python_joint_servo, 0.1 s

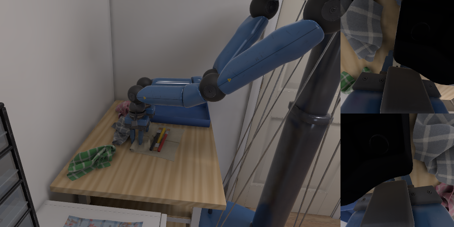R joints -9 23 67 0 -91 -72, 570 -139 18, 0 1 -100, 99 -16 0, 22. L joints -25 39 41 0 -80 -74, 590 -23 20, 0 0 -100, -99 16 0, 24. Torso joints 780. Base. Camera 480 828 583, -3 -90 -44, -100 0 6
right.servo_j([-0.152, 0.405, 1.177, 0.007, -1.581, -1.259])
right.gripper.move(0.022)
left.servo_j([-0.439, 0.683, 0.710, -0.004, -1.394, -1.292])
left.gripper.move(0.024)
torso.move(0.780)
base.move(0.000, 0.000, 0.000)

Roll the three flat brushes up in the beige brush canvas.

right.servo_j([-0.148, 0.430, 1.139, 0.007, -1.569, -1.263])
right.gripper.move(0.026)
left.servo_j([-0.435, 0.734, 0.613, -0.004, -1.348, -1.296])
